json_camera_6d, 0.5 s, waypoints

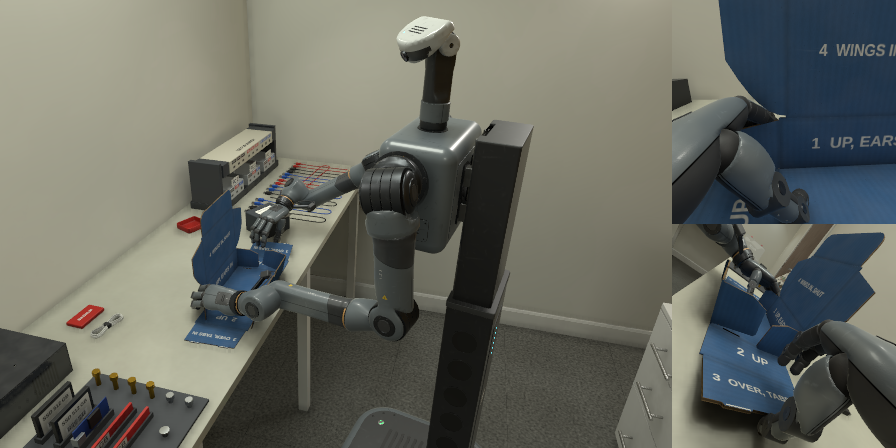R -228 63 1728, -25 97 8, -48 -5 -88, 61, tips 17 8 124, 27 86 124, 6 86 125, -16 86 121. L -339 213 1438, -31 32 90, 93 32 20, 61, tips 19 -9 120, 27 -87 125, 6 -86 124, -16 -86 121. Base. Camera 865, 2 -90 -45
{"right": {"position": [-0.228, 0.063, 1.728], "rotation": [0.841, 0.255, -0.477, -0.481, -0.052, -0.875], "gripper": 0.061, "thumb": [0.017, 0.008, 0.124], "index": [0.027, 0.086, 0.124], "middle": [0.006, 0.086, 0.125], "ring": [-0.016, 0.086, 0.121]}, "left": {"position": [-0.339, 0.213, 1.438], "rotation": [0.222, -0.892, 0.393, 0.926, 0.319, 0.202], "gripper": 0.061, "thumb": [0.019, -0.009, 0.120], "index": [0.027, -0.087, 0.125], "middle": [0.006, -0.086, 0.124], "ring": [-0.016, -0.086, 0.121]}, "base": [0.000, 0.000, 0.000]}

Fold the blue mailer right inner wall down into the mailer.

{"right": {"position": [-0.233, 0.047, 1.678], "rotation": [0.840, 0.253, -0.480, -0.484, -0.050, -0.874], "gripper": 0.061, "thumb": [0.017, 0.009, 0.124], "index": [0.027, 0.085, 0.124], "middle": [0.006, 0.086, 0.125], "ring": [-0.016, 0.086, 0.121]}, "left": {"position": [-0.340, 0.234, 1.447], "rotation": [0.228, -0.876, 0.424, 0.924, 0.332, 0.190], "gripper": 0.069, "thumb": [0.001, 0.001, 0.118], "index": [0.027, -0.082, 0.125], "middle": [0.006, -0.086, 0.125], "ring": [-0.016, -0.086, 0.121]}, "base": [0.000, 0.000, -0.001]}
